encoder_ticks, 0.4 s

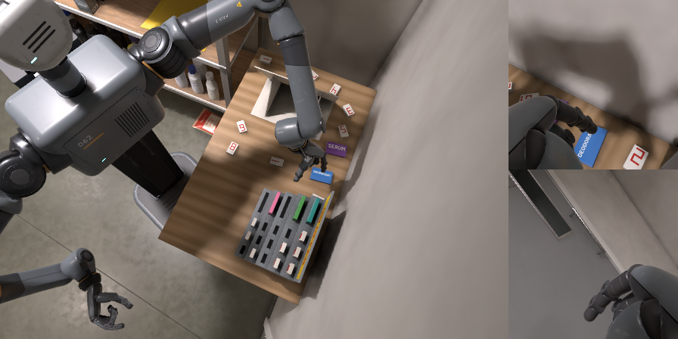R joints 42 83 -123 105 -62 -86 -121, 420 -368 116, 87 44 -21, 47 -87 14, 23, tips 16 19 123, 26 74 125, 6 44 75, -13 40 67. L joints 99 90 -124 107 -112 45 -47, 532 351 164, 30 -38 -88, -28 -91 30, 63, tips 17 8 124, 28 -100 125, 6 -43 75, -13 -40 66. Torso joints 779. Base. Camera 614 0 1145, -21 22 -95, 72 69 0
2528,2992,650,3241,1343,1068,667,23,16,19,123,26,74,125,6,44,75,-13,40,67,3174,3066,635,3268,768,2563,1511,63,17,8,124,28,-100,125,6,-43,75,-13,-40,66,779,0,0,2048

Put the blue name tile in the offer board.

2529,2993,649,3242,1343,1069,667,24,16,19,123,25,74,125,6,44,74,-13,40,67,3058,3050,629,3141,710,2361,1236,63,17,7,124,29,-99,125,6,-43,75,-13,-40,67,778,0,0,2048
